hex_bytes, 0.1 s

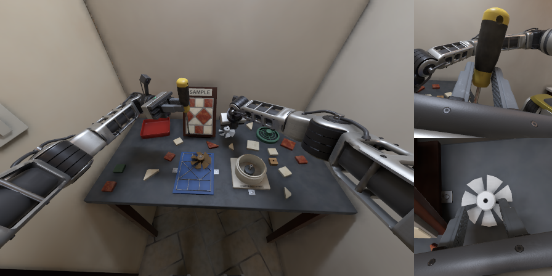R 108 467 550, -8 88 47, 99 1 15, 46. L -75 233 377, 89 -22 -39, -40 0 -92, 27. Base. Head 0 45. Camera 525, 0 71 71, 100 0 0

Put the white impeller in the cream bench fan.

800800800800800800946800800800800800800FFF800800800800800
